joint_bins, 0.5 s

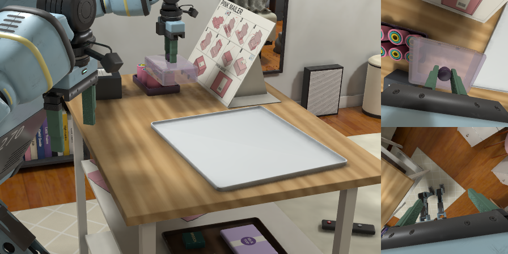R joints 138 53 -64 124 -58 115 -100, 360 -239 288, 0 0 -100, 0 -100 0, 110. L joints 116 116 -73 99 95 -101 23, 240 677 152, 0 0 -100, 64 -77 0, 29. Torso joints 326. Base. Camera 805 -1110 698, -25 89 -38, 96 28 2

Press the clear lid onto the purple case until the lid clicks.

127 128 128 128 128 128 128 255 118 133 127 52 121 135 45 48 129 128 128 128
